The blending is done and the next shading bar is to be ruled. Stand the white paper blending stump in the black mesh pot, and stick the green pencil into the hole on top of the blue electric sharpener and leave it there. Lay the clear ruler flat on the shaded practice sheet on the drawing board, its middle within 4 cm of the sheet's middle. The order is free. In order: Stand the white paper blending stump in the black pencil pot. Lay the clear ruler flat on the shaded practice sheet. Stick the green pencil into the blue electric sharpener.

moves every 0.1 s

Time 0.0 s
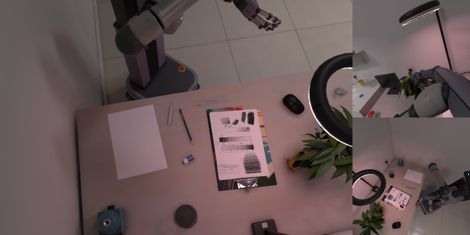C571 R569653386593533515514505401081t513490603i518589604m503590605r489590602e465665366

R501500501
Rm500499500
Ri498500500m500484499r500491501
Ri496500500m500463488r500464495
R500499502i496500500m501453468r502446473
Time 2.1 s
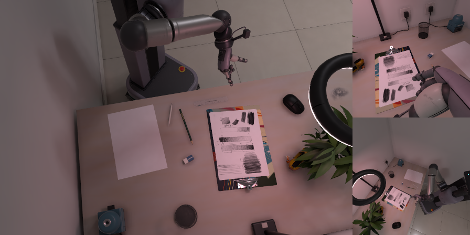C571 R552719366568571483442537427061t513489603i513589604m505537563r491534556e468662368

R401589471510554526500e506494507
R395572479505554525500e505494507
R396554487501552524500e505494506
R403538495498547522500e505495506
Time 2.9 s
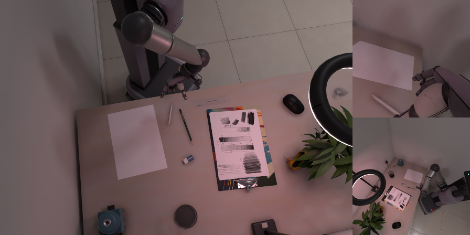C571 R495748358497587451401502511061t513489603i513589604m505537563r491534556e470659372

hold
hold
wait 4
R501499501
hold
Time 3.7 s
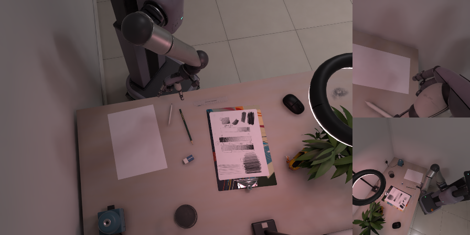C571 R493749358493587451401500514061t513489603i513589604m505537563r491534556e470659372

hold
R501505501t500508501i500493501
R501511501t500511498i500489497
R501515501t500511495i500486491
R501517500t500512488i500488487
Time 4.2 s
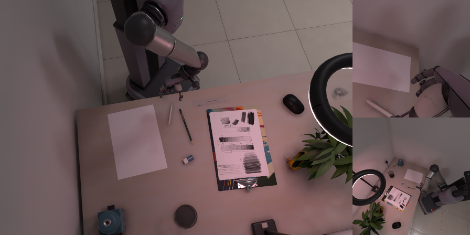C571 R493751358493587450401500514044t513500602i513576601m505537563r491534556e473660371

R500517500t500511488i500490490
R500517500t501511492i501490495
R500517500t501511496i501490499
R500518501499500501500t501509499i501495500
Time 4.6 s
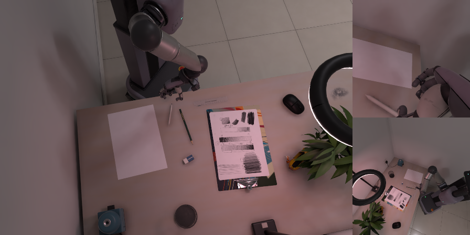C571 R493757358493587450401500514024t514514591i514563592m505537563r491534556e477663369

R500518500t500504499i500495500
R500517501i500496500
R501517500
R501517500t500501500
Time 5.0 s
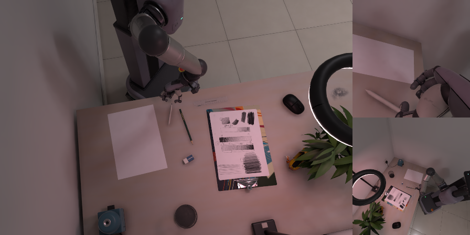C571 R493763358492586450401499514017t514518590i514558592m505537562r491534556e482666367

R500517500t500504500
R500518501t500501500i500498499
R500517501t500505499i501494498m500500498r500500498
R500517501t500501500i500499500m501500500r500500499
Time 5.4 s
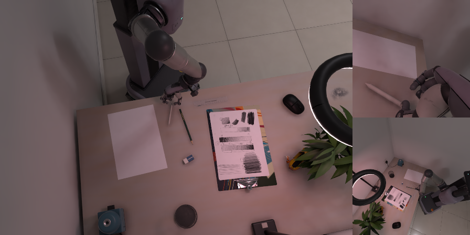C571 R493769358492586450401499514013t514521590i515555591m505537562r491534555e487670365

R501517501t501504499i501497499m500500499r500500499
R500515501t500500501i499503501m500500501r500500501
R500511501
Ri499503501
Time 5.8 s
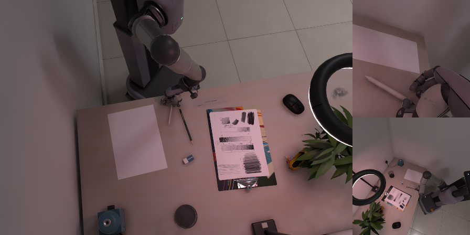C571 R493774358492586450401499514011t514523591i514556591m505536562r491534555e490674364

Rt500499500
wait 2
R500500500
R499502499500499499500
R499504499
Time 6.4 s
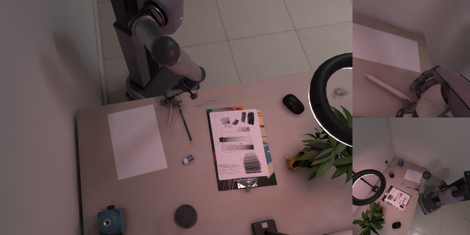C571 R493775358493586450401500514012t514522590i514557592m505537562r491534555e490674363

R499506500
R500506500
R500507501
R500507501
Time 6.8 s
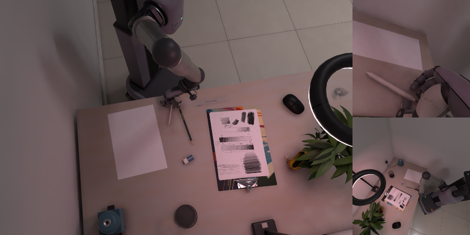C571 R493778357494586450401500513012t514522590i514557592m505537562r491534555e491676363

R500499501
hold
hold
hold
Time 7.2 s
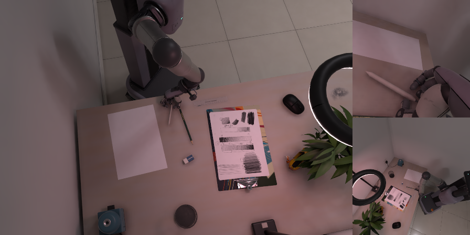C571 R493777357494586450401500513012t514522590i514557592m505537562r491534555e491675363

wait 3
R501501501i500501500
R501502501
hold
hold
Ri500500501
hold
hold
Rt500505500i500496500
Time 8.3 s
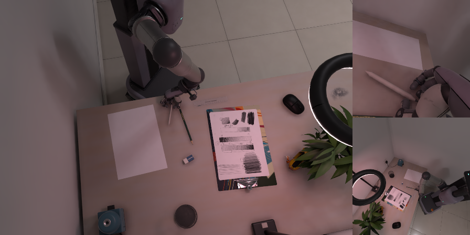C571 R493778357494586450401500513012t515522590i515557591m505537562r491534555e492676363

hold
Ri500495500
Ri500496500
Ri500496501
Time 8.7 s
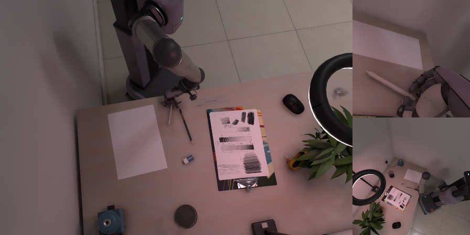C571 R493778357494586450401500513005t515527590i515551591m505537562r491534555e492676363

Ri500496501
Rt499502501i500496501
Rt499503500i500496500
Rt499504500i500495500
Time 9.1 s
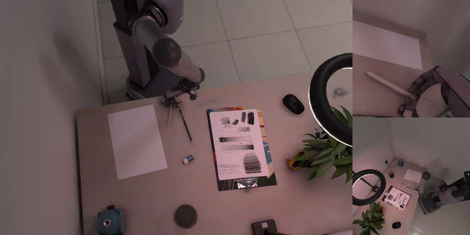C571 R493778357494586450401500513001t515528590i515547592m505536562r491534555e492676363

Rt499501500i500499500
Rt500501499i501498499r500500499
Rt500502498m500500497r500500497
Rt500503499i501497499
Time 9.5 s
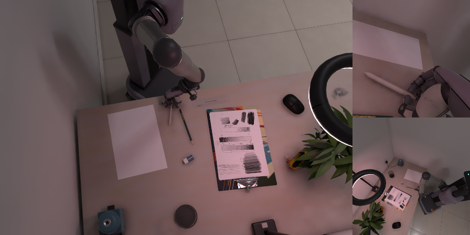C571 R493778357494586450401500513000t515529590i516547591m505537561r491534554e492676363

Ri500497499
Rm500500497r500500498
hold
hold
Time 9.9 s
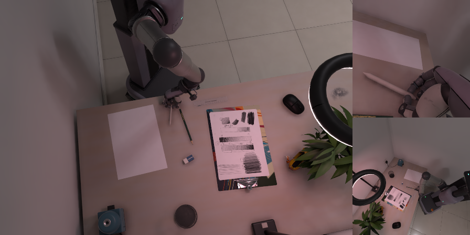C571 R493778357494586450401500513000t515529590i516546591m505537557r491534551e492676363

R500494500m500500498r500501498
R500487499
R500477495501499501500
R501470492501496502500
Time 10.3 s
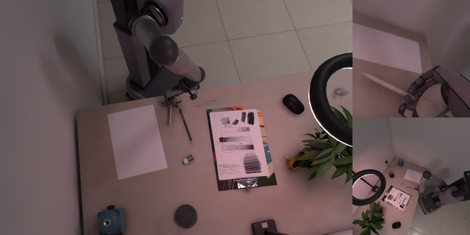C571 R493773356494587450401500512000t515529590i516546591m505537556r491535550e489673363

R502468488502491506500t500502499m500500501r500500501
R502470487502485509500
R502474485503481512500
R502478485503479513500
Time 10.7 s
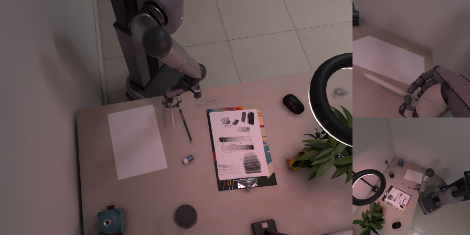C571 R494764352494588452401490495000t515529590i516546591m505537557r491535551e484667367

R502480484502479514500
R502480482502479514500
R503480480502479514500
R503480479502480515500
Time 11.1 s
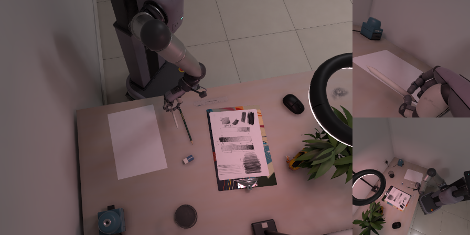C571 R494758345491588453407475471000t515529590i516546591m505537557r491535551e483663370

R503480478501480515500
R503481477501480515500
R503481475500480515500
R503481473500480515500
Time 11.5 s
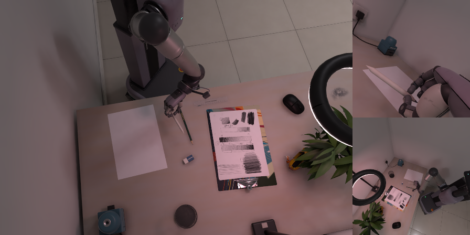C571 R495751337487587452422461451000t515529590i516546591m505537557r491535551e482660373

R504481471500480515500
R504481470500480515500
R505481468500480516500
R505481467500480516500
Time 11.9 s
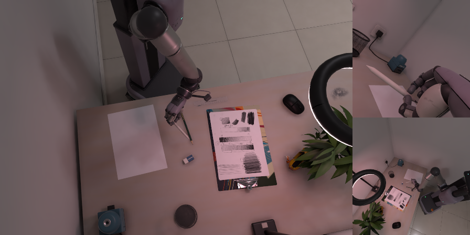C571 R496745327483584449443449435000t515529590i516546591m505537557r491535551e481657376

R505481466499481517500
R504481464499481517500
R505482463498481517500
R505482462498481517500
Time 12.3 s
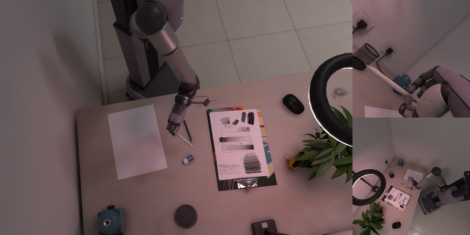C571 R498740314479580444469440426000t515529590i516546591m505537557r491535551e480656378

R505483461498482517500
R505483459498482518500t501503499
R505483458499483518500r500500499
R506484457499483518500m500500499
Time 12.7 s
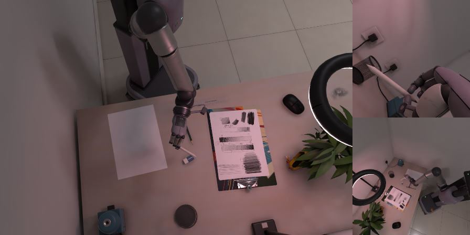C571 R499734300475575438497436423000t515529590i516546591m505537557r491535550e481656378

R506484457498483518500i501497499e499505492
R506485456498483519500e500507490
R505486456498484519500e501509488
R506486455498484520500e503511488
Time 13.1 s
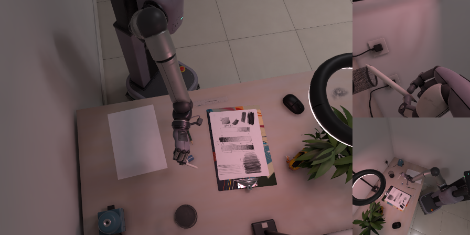C571 R501729285472568432525437427000t515529590i516546592m505537556r491535550e481658376

R506487455498485520500e503512486
R506488455499485521500
R506490456499486521500
R506490456499486521500
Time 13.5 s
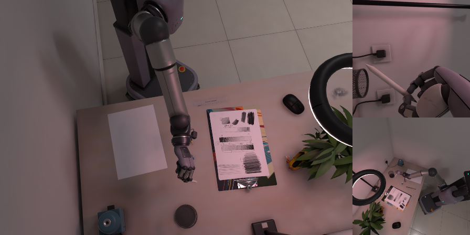C571 R503725270469560426551445434000t515529590i516546592m505537556r491535550e483662371

R506491457500487521500
R505492458500488522500
R506493461501489522500
R505495463501490522500
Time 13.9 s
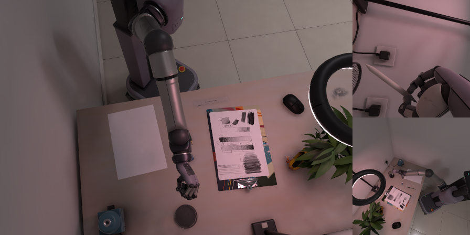C571 R505723255465552422572462442000t515529590i516546592m505537556r491535550e485669365

R505496465502491523500
R504498468502491523500
R504500472504492523500
R504501476504493522500
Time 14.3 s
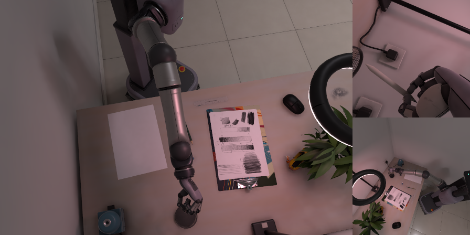C571 R506723244460545420584484449000t515529590i516546592m505537556r491535550e488678360

R503504481504495519500
R503507486503497514500
R502506492
R501503496501499504500
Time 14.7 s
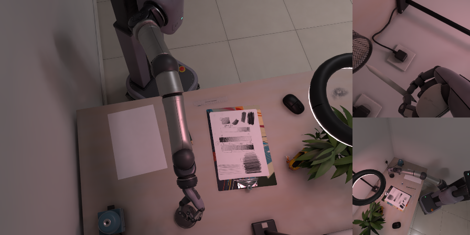C571 R507725239456541420587499451000t515529590i516546592m505537556r491535550e490687356

hold
Rm500500501r500500501
hold
hold
hold
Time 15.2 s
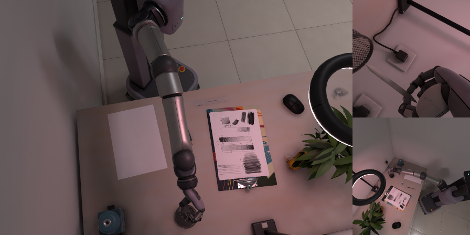C571 R507725239456541420588500452000t515529590i516546592m505537557r491535551e489688355

hold
R499498502
hold
hold
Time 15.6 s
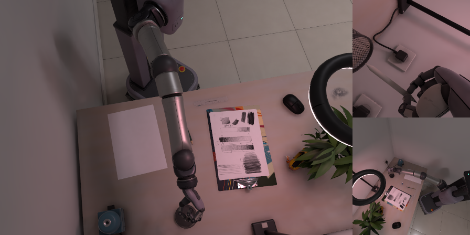C571 R507725239456541420588500452000t515529590i516546592m505537557r491535551e489688355

hold
R499505502498501500500
R499512502497501499500
R499522502497501499500
R499528501497500500500
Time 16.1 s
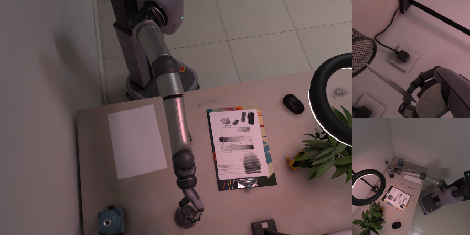C571 R507728239456540420587498451000t515529590i516546592m505537557r491535551e491689355

R498533500
R498535499
R498534498
R499532499
